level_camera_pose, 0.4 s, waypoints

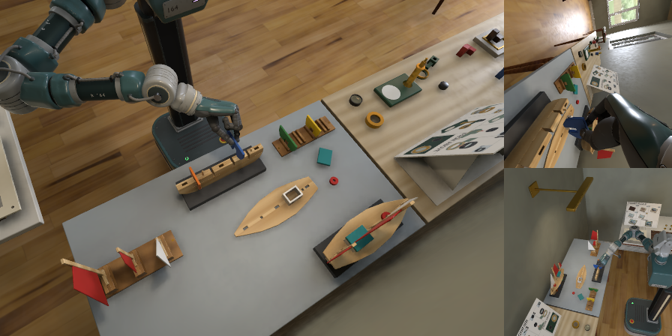R -12 654 409, 39 76 -52, 86 -9 51, 0, tips 15 38 124, 16 54 126, 7 45 63, -10 42 56, -22 42 50. Base. Camera 825, 5 89 45, 100 -6 0
R497664352539576448586491551000t500500500i500500500m500500500r500500500l500500500 B500500500

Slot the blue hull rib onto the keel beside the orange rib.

R482668342539576448586490551000t502511496i501489496r500499501 B501499500
